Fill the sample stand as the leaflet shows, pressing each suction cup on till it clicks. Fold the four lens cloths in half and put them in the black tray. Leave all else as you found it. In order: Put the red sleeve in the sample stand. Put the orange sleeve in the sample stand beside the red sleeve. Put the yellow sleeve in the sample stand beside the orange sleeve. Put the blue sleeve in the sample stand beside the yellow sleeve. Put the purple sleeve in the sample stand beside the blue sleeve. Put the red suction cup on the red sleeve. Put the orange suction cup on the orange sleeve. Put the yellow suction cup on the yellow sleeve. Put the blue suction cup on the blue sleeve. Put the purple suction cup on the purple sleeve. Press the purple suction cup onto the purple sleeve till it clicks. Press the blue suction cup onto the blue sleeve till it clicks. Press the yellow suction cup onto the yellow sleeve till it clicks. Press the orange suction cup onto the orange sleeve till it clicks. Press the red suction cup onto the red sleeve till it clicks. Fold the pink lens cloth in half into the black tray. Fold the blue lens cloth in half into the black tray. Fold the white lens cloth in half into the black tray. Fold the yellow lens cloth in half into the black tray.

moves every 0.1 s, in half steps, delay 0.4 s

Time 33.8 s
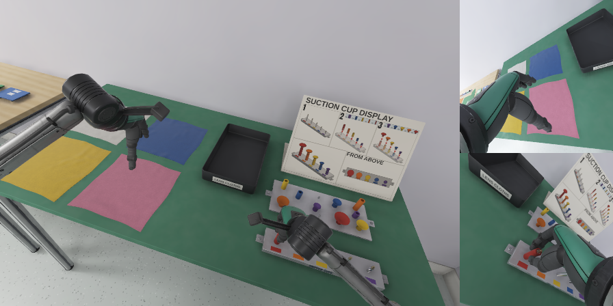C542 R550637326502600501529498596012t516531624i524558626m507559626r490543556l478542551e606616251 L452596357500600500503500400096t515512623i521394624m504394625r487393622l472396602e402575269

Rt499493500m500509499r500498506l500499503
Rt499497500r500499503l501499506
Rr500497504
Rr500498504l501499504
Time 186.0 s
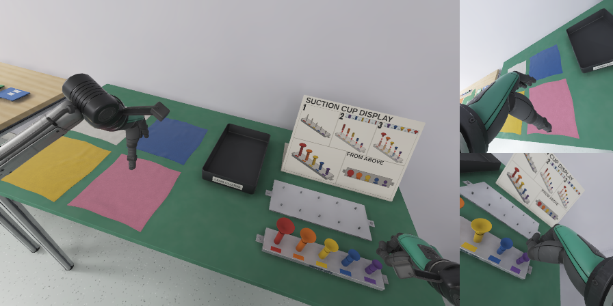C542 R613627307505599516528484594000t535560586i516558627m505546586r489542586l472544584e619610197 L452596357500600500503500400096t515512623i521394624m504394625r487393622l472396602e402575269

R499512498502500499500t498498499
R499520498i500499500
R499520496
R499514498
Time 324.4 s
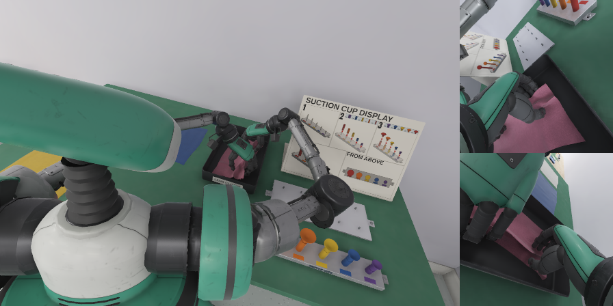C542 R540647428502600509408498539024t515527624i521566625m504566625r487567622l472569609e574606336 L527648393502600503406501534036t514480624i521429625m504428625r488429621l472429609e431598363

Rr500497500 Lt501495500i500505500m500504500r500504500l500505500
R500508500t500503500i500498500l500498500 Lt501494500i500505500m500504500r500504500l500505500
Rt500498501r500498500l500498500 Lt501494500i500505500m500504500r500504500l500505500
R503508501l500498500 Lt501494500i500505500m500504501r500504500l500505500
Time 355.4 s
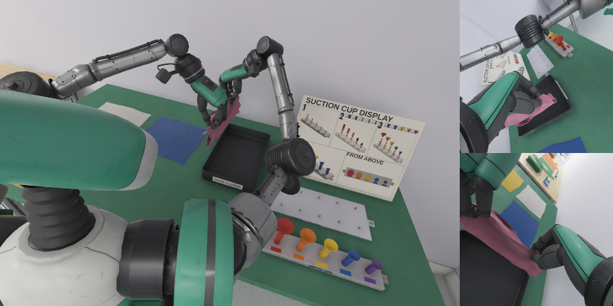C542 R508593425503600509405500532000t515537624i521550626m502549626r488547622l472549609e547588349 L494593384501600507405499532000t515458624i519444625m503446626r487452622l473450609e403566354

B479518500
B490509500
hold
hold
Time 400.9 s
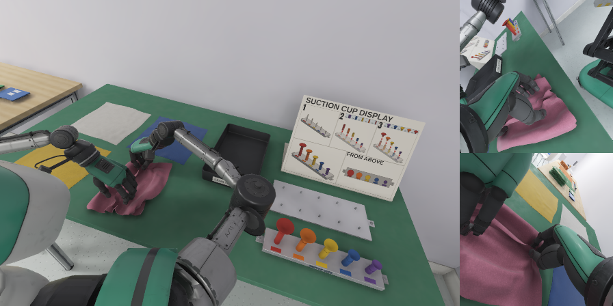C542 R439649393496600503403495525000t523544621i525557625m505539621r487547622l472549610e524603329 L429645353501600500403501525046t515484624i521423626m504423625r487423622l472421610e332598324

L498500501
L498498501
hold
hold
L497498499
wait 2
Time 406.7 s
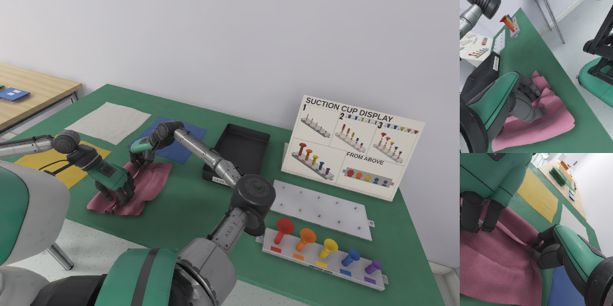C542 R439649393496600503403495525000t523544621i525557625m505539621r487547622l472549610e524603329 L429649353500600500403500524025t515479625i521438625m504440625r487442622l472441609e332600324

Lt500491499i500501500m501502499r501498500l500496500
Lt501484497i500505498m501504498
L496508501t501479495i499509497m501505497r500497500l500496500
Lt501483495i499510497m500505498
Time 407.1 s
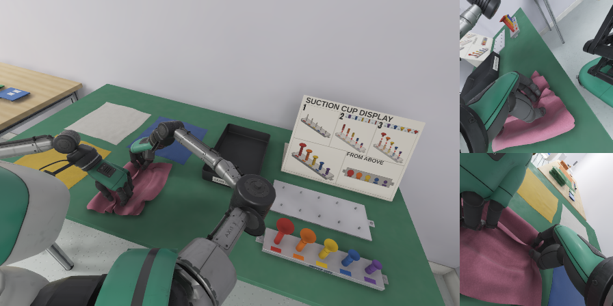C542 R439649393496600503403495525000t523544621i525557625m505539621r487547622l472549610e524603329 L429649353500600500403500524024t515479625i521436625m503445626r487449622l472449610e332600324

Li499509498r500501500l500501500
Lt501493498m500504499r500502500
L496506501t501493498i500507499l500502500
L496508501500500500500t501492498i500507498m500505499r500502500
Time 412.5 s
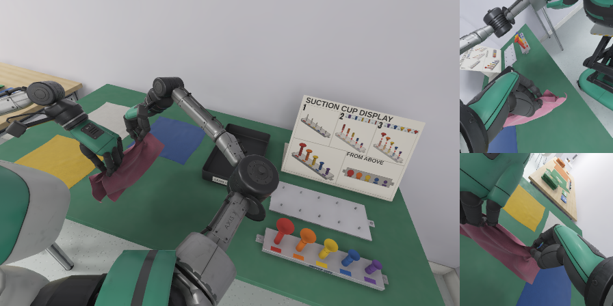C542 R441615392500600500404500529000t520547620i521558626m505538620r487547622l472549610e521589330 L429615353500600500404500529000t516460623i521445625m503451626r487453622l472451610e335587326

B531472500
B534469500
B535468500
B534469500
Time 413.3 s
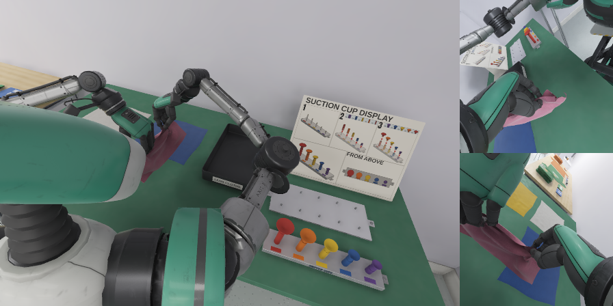C542 R459615413500600500404500529000t520547620i521558626m505538620r487547622l472549610e538589349 L447615374500600500404500529000t516460623i521445625m503451626r487453622l472451610e352587345

B510491500
hold
hold
hold
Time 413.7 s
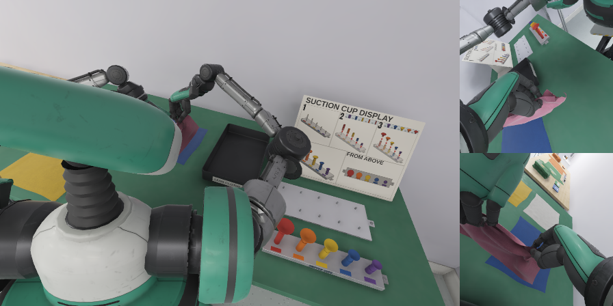C542 R469615424500600499404500529000t520547620i521558626m505538620r487547622l472549610e548589361 L457615385500600499404500529000t516460623i521445625m503451626r487453622l472451610e362587357

hold
hold
hold
hold
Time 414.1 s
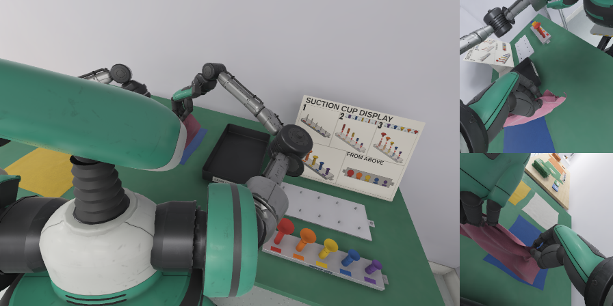C542 R470615425500600500404500529000t520547620i521558626m505538620r487547622l472549610e550589364 L458615387500600500404500529000t516460623i521445625m503451626r487453622l472451610e364587360

hold
hold
hold
hold
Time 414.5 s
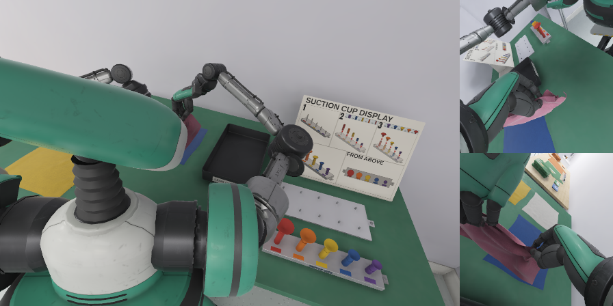C542 R470615426500600500404500529000t520547620i521558626m505538620r487547622l472549610e550589364 L458615387500600500404500529000t516460623i521445625m503451626r487453622l472451610e364587360

hold
hold
R507500508502500499500 L507500508502500499500
R515500518506500498500 L515502518504500499500
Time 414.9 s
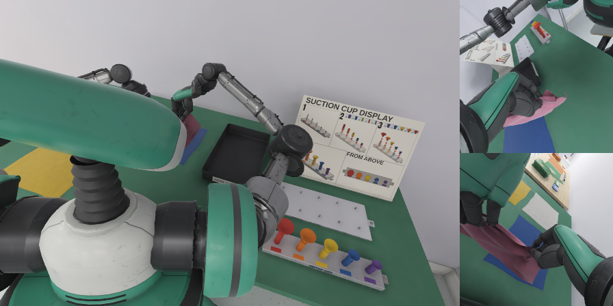C542 R470615426500600500404500529000t520547620i521558626m505538620r487547622l472549610e550589364 L458615387500600500404500529000t516460623i521445625m503451626r487453622l472451610e364587360

R529502534511502496500 L527504535508502497500
R541504549516502497500 L537504551512502498500
R546504558518502496500 L546504558516502497500
R548506559518502496500 L547506560516502497500
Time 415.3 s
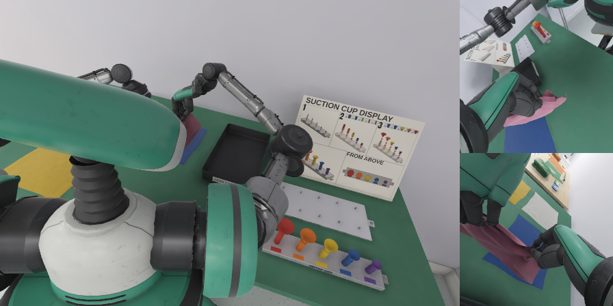C542 R471615427500600501404500529000t520547620i521558626m505538620r487547622l472549610e550589364 L459615388500600500404500529000t516460623i521445625m503451626r487453622l472451610e365587360

R547508556519504493500 L547510556516504497500e546496518
R548512547519502493500 L546514547516502497500
R545518526 L543520527
R543528508 L541530509
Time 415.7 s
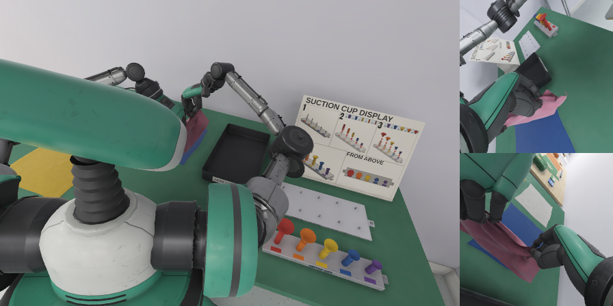C542 R479616437503599511405500530000t520547620i521558626m505538620r487547622l472549610e551590364 L467616398502600508405500530000t516460623i521445625m503451626r487453622l472451610e372588364

R541536496502502499500 L540538494
R540540492e533512478 L541540490
R540538488 L540538486
R540534488 L540534486
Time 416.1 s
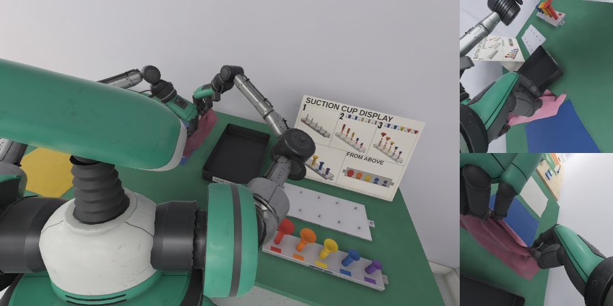C542 R489619445507598520405500531000t520547620i521559626m505538620r487547622l472549610e552591363 L476620407504599516405499531000t516460623i521445625m503451626r487453622l472451610e382588367

R540528486 L540528486e525504504
R540520488 L542522485e527500503
R542514487 L542514485e529500505
R542512485 L543514485e531504504
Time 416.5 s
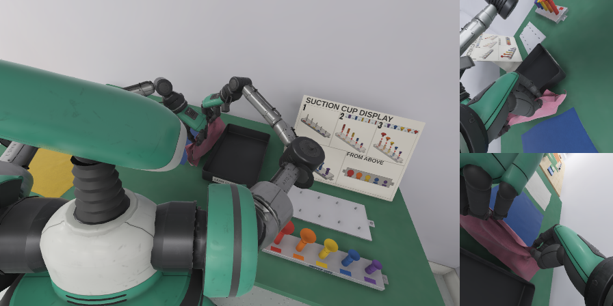C542 R497627443507598521405500532000t520547620i521559626m505538620r487547622l472549610e559594358 L484628405504599516405499531000t516460623i521445625m503451626r487453622l472451610e387591369

R544508487 L543508485e533502503
R544502487 L545502484e532498501
R544500487 L545502484e537496502
R544500487 L545500484
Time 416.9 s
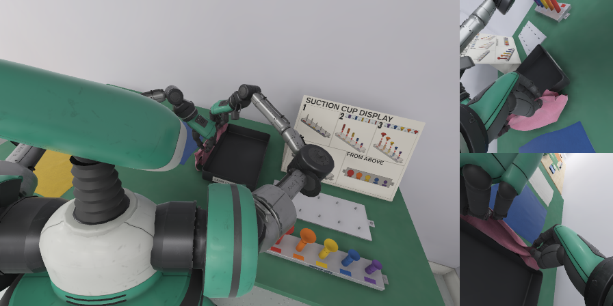C542 R506632441507597521405500532000t520547620i521559626m505538620r487547622l472549610e564596353 L493632402504599516405499531000t516460623i521445625m503451626r487453622l472451610e393592370

R544500487 L545500484
R544500487 L545500484
R544500487 L543500485
R544502487 L544502487
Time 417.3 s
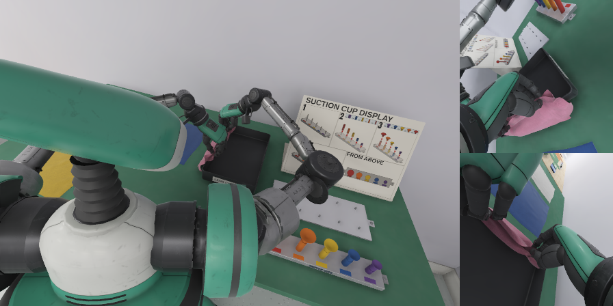C542 R515633438507597521405500532000t520547620i521559626m505538620r487547622l472549610e569597348 L502633399504599516405499531000t516460623i521445625m503451626r487453622l472451610e400592371

R540506488 L542506485
R537508489 L538510487
R535512490 L532514489
R531516491 L530518489e526500495
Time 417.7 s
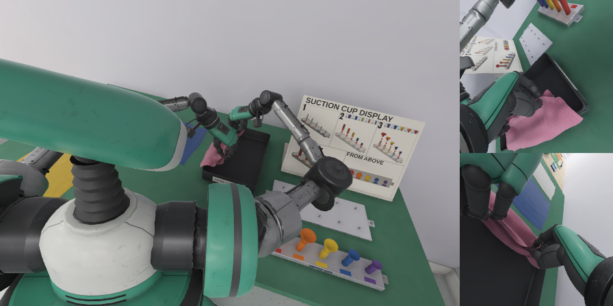C542 R524633435507597521405500532000t520547620i521559626m505538620r487547622l472549610e572597343 L511634396504599516405499531000t516460623i521445625m503451626r487453622l472451610e408592370

R525520493 L525520491
R521520493 L523518492
R519520493 L518520491
R517520494 L518520491
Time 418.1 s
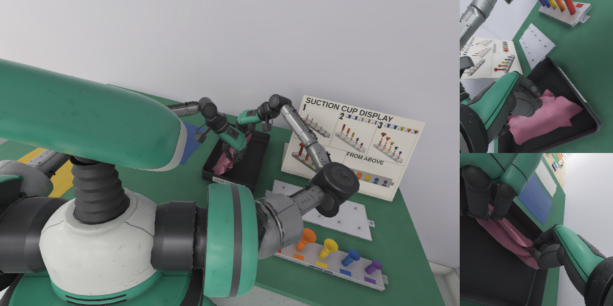C542 R532635433507598521405500532000t520547620i521559626m505538620r487547622l472549610e575598339 L519636394504599516405499531000t516460623i521445625m503451626r487453622l472451610e415592369

R516520497 L517520494
R516518497 L515518495
R514514497 L511514496
R508508497 L507510495
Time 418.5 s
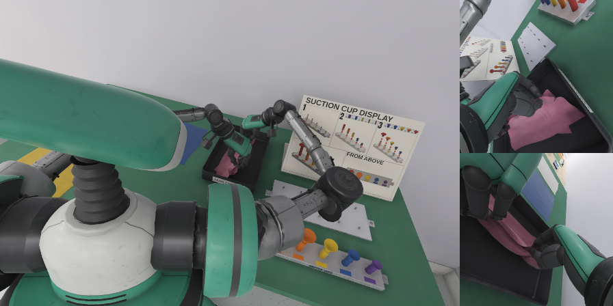C542 R536640431507598521405500532000t520547620i521559626m505538620r487547622l472549610e577599336 L523640393504599516405499531000t516460623i521445625m503451626r487453622l472451610e420593369

R504502499 L503504497
R500500500
R500500500
hold
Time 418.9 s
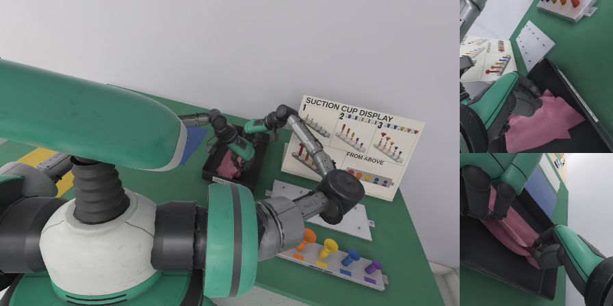C542 R539643431507598521405500532000t520547620i521559626m505538620r487547622l472549610e577600335 L526644392504599516405499531000t516460623i521445625m503451626r487453622l472451610e423595368

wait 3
Rt499521488i498479491m500501500r500502500l500502500 Lt501491496i500506498m502505497r500498500l500498500
Rt497503498i499492496m499514504r499511501l498511501 Lt500501500i500497500m501494499r499489501l499491501
Rt496483504i502507499m499529506r499523502l499523501 L502498499t499513502i500488501m501485500r499480500l499480501
Rt495475505i502511500m499534508r499520500l501521499 Lt499518502i500485501m500483500r500479500l500482500
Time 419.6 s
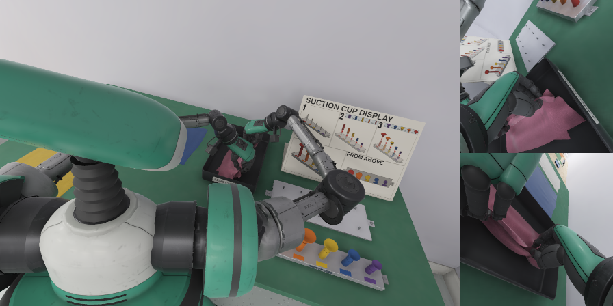C542 R540643430507598521405500532000t520547620i521559626m505538620r487547622l472549610e578600335 L527644392505599516405499531000t516460623i521445625m503451626r487453622l472451610e423596368

Rt494472505i502513500m500526503r501513499 L500500500502502499500t499516501i500488500m500486499r501487499
Rt498486501i501507500m500509499 Lt500508500m500491499r501494499l502493499
Rt500497500m500501499r501502499l500502500 L498500501500500500500t500502500i500498500l501495499
Rl500501500 L500498500
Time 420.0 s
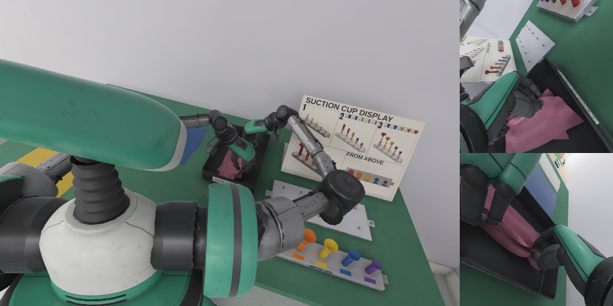C542 R540643430507598521405500532005t518540622i520562625m504557624r486563623l470565611e578600335 L527644392505599516405499531013t515467624i521437625m504441626r486438622l471437611e423596368

Rm500499500
hold
R502500499
R504500499 L502500499
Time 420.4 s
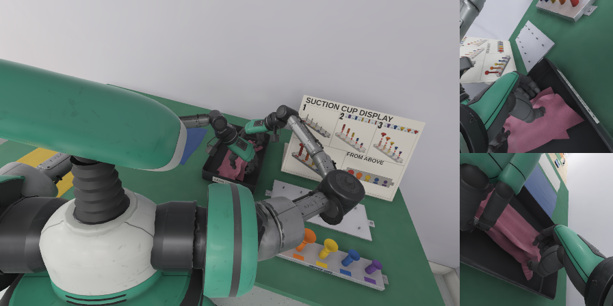C542 R540643430507598521405500532036t515521624i521572625m504572625r487571622l472574609e577600335 L527644392505599516405499532034t515478624i521429625m504429625r487428621l473427609e423596368

R506500498 L506500498
R506500498501500502500 L506500498
R506500500 L506500500
R506500500 L506500500
R506500498 L506500498
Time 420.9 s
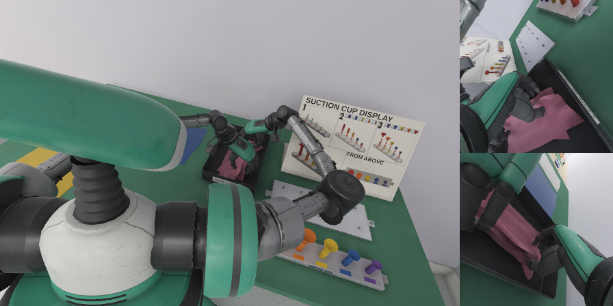C542 R540644430507598521405500532035t515522624i521572625m504572625r487571621l472574609e578600334 L527644392505599516405499532034t515478625i521428625m504429625r487428621l472426609e424596367

R506500498 L506500498
R506500498 L506500498
R506500500 L506500500
R506500500 L506500500
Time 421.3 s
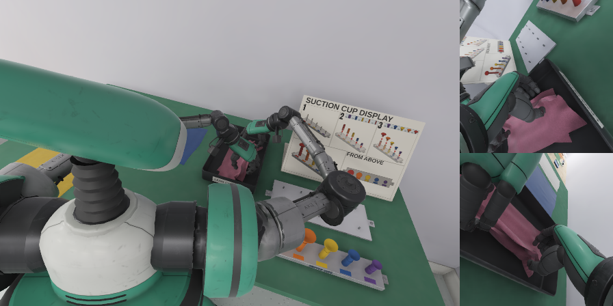C542 R541644430506598521405499532035t515522624i521572625m504572625r487571621l472574609e578600334 L528644392505599516405499532034t515478625i521428625m504429625r487428621l472426609e425596367

R506498498 L506498498501502497500
R508496497498500501500 L508494497
R509492497 L508490497500500500500
R509490497 L509488497
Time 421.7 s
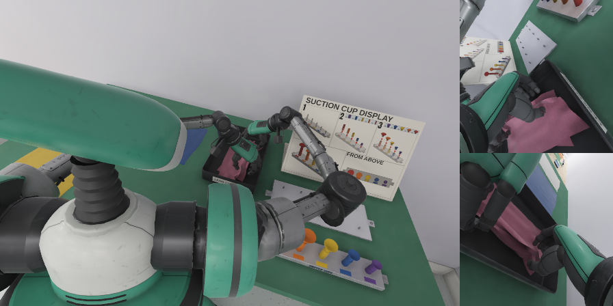C542 R543644430506598521405499532035t515522624i521572625m504572625r487571621l472574609e578600334 L530644391505599516405499532034t515478625i521428625m504429625r487428621l472426609e426596366

R509488497 L509488497
R509488497 L508488497
R509486497 L507486495
R506482498 L507482495
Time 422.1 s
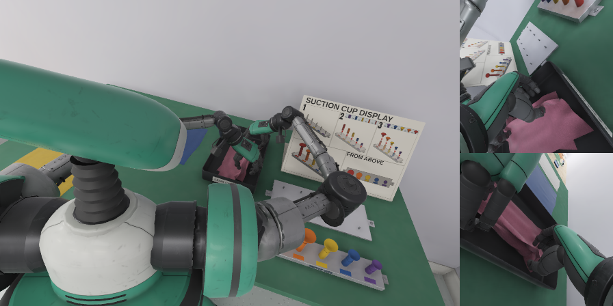C542 R544643430506598520405499532035t515522624i521572625m504572625r487571621l472574609e578600333 L531644391506598516405500533034t515478625i521428625m504429625r487428621l472426609e428596366

R502476499 L505478496
R500472500 L500472500
R498468501 L496468501e498478501
R492466501e499486503 L492464503
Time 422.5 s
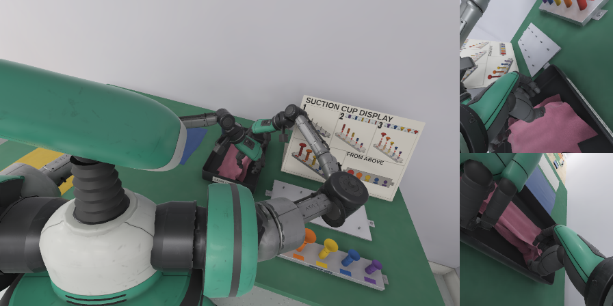C542 R546641429506598520405499532035t515522624i521572625m504572625r487571621l472574609e578599333 L533641391505599516405500532034t515478625i521428625m504429625r487428621l472426609e430595365

R486464503 L486464503
R477464506 L479464505
R469466509 L469466509e471472508
R463466511 L463464511e465468508
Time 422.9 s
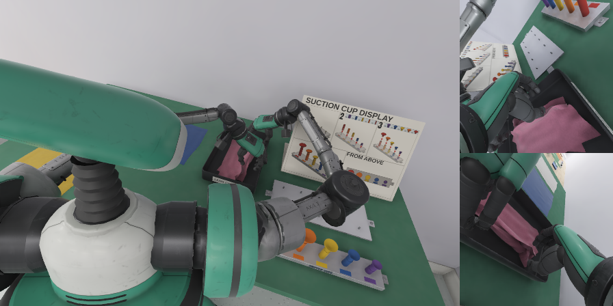C542 R546636429506598520405499532035t515522624i521572625m504572625r487571621l472574609e578598333 L533636390505599516405500532034t515478625i521428625m504429625r487428621l472426609e430592365

R463466511 L462464511e467474508
R469470509 L469472509
R479478505 L479480505
R488490502 L488490502500500500500
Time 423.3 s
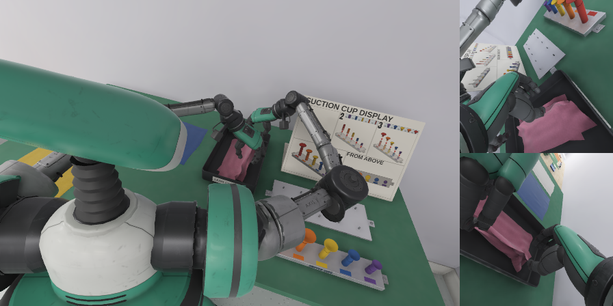C542 R542629430506598520405499532035t515522624i521572625m504572625r487571621l472574609e577596336 L529629392505598516405500532034t515478625i521428625m504429625r487428621l472426609e426587366

hold
R498498501 L498498501
R500498500
hold
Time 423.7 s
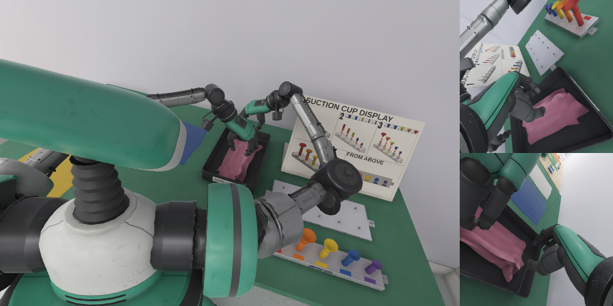C542 R536623432506598520405499532035t515522624i521572625m504572625r487571621l472574609e575595339 L523623394505598517405500532034t515478625i521428625m504429625r487428621l472426609e420584368

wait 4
R496508501498498501500t500497500i500503500m500503500r500503500l500503500 L496508495496500501500t500502500i500498500m500498500r500498500l500498500
R489520506492498503500 L490520489492500501500t500503500i500497500m500497500r500497500l500497500
R481538511483498506500m500502500 L479540482486498503500
R474552516477496508500r500501500 L472554476482496502500
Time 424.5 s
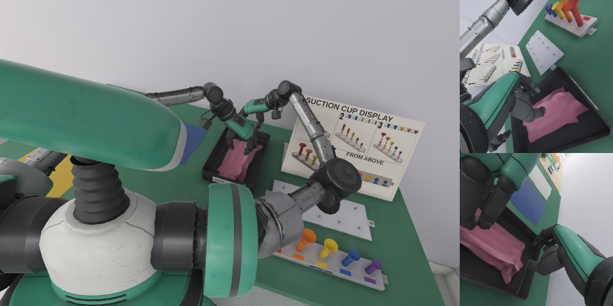C542 R535622433506598520405499532035t515522624i521572625m504572625r487571621l472574609e575595340 L522622394505598517405500532034t515478625i521428625m504429625r487428621l472426609e420583368

R474556516477496508500 L472558474480496503500e471530508
R479554512481498507500 L477554476482498502500e479526505
R487544507489498504500 L486546484488498502500
R496540501 L497540491
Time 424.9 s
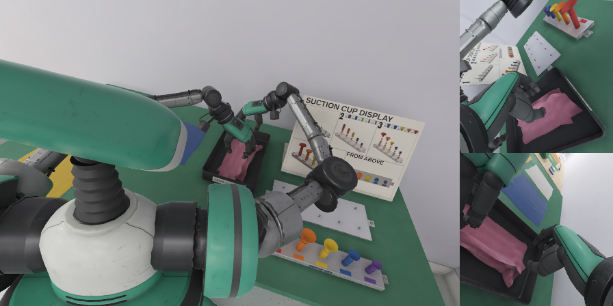C542 R533626433503599515405499531040t515520624i521575625m504574625r487574621l472576609e573596343 L520626392504599511405500532039t515480624i521426625m504426625r487426621l472424609e417586369

R500532500500500500500 L501532497
R502528499 L502528499
R502522499 L502520499
R502514499 L499514498
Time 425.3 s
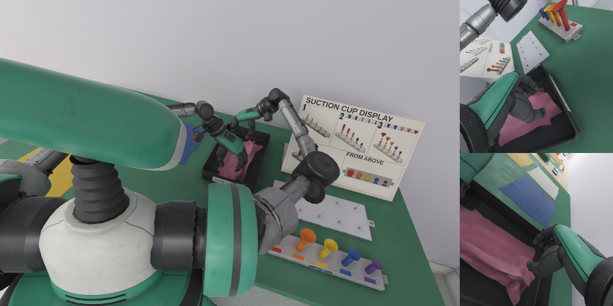C542 R529638436498600501404498529040t515519624i521575625m504574625r487575621l472577609e567599350 L515638387503600499405503530040t515480624i521426625m504426625r487425621l472423609e413592370

L499506498
hold
hold
hold
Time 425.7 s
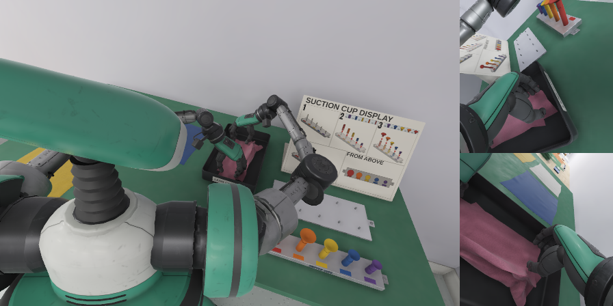C542 R529644436498600501404498529040t515519624i521575625m504574625r487575621l472577609e567601350 L515644386502600499404503529040t515480624i521426625m504426625r487425621l472423609e413595370

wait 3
R501502497 L500500500i500501500m500501500l500501500
R505504496 L500504500
R505506496 L500508500t500499500
R501506497 L500508500
R499508498 L500508500
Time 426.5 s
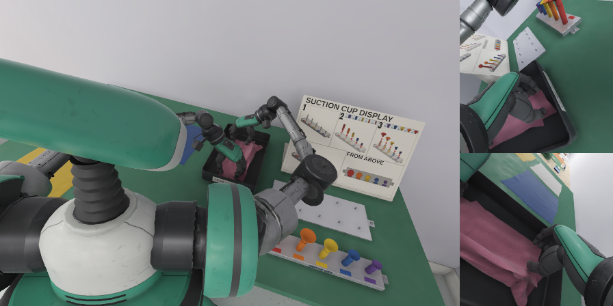C542 R529645436498600501404498529040t515519624i521575625m504574625r487575621l472577609e567602350 L515645386502600499404503529040t515480624i521426625m504426625r487425621l472423609e413596370

R500508500 L500508500
R500508500 L499508498
R500508500 L499508498
R499508498 L500508500
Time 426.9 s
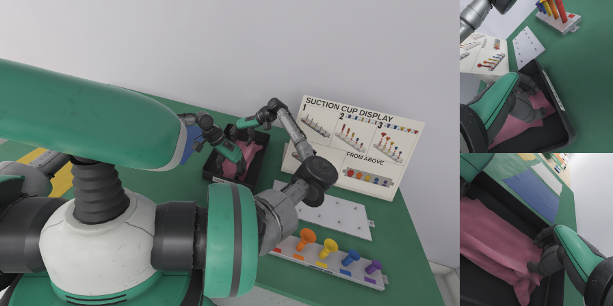C542 R530646435498600501404498529040t515519624i521575625m504574625r487575621l472577609e567602349 L515646386502600499404503529038t515480624i521426625m504427625r487425621l472424609e413596370

R500510500 L500508500m500499500
R500510500 L500508500
hold
R502510499t500505500i500496500m500495500r500495500l500494500 Lm500499501
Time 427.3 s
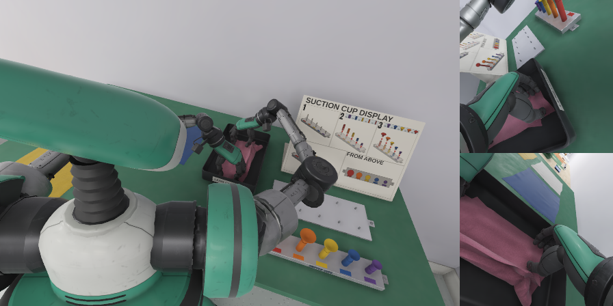C542 R530647435498600501404498529040t515519624i521575625m504574625r487575621l472577609e567603349 L515648386503600499404503529038t515480624i521427625m504427625r487425621l472424609e413597370

R504510499 Lt501500500
R506510500i500496500m500495500r500495500l500495500 L502508499t500495500i500505500m500504501r500505500l500505500
R506510500t500504500i500496500m500495500r500495500l500495500 L504508499m500505500
R506510500t500504500i500496500m500495500r500495500l500495500 L506508500t500495500i500505500m500505500r500505500l500505500
R506510498i500496500m500495500r500495500l501495500 L506508500t500495500i500505500m500505500r500505500l500505500
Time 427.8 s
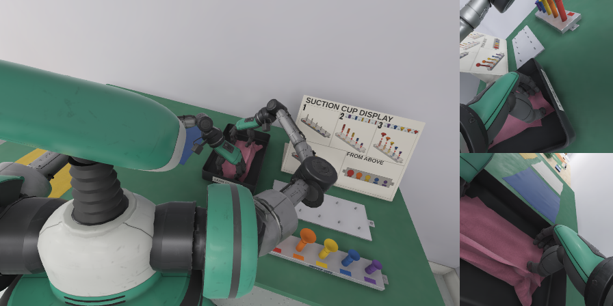C542 R530647435499600502404499529039t515519624i521574625m504573625r487573621l472575609e567603349 L515648386503600499404503529038t515480624i521427625m504427625r487425621l472424609e413598370

R508508497499500503500t500504500i500496500m500495500r500495500l501495500 L506508500i500505500m500505500l500505500
R508510499i500496500m500495500r500495500l500495500 L504508501t501495500i500505500m500505500r500504500l500505500
R508510499499500504500t501503500i500496500m500495500r500495500l500495500 L504508501500500500500t501495500i500505500m500505500r500505500l500505500
R506510500t500503500i500496500m500495500r500495500l500495500 L504508499t500495500i500505500m500504500l500505500
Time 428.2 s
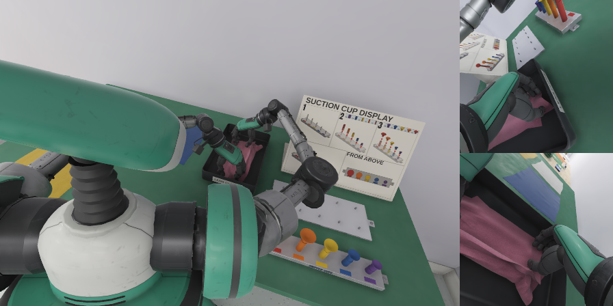C542 R531647435499600501404499529028t515524624i521568625m504566625r487566621l472568609e568603349 L516648386503600499404503529029t515476624i521431625m504432625r487430621l472429609e413598370

R508510499i500496500m500495500r500495500l500495500 L504508499499500498500t500495500i500505500m500504500r500505500l500505500
R508510499501500502500t500503501i500496500m500495500r500495500l500495500 L504508501t500495500i500505500m500504500r500505500l500505500
R508508499501500504500i500496500m500495500r500495500l500495500 L504508501t500495500i500505500m500504501r500505500l500505500
R508510497t500502501i500496500m500495500r500495500l500495500 L506508500t500495500i500505500m500504501r500505500l500505500
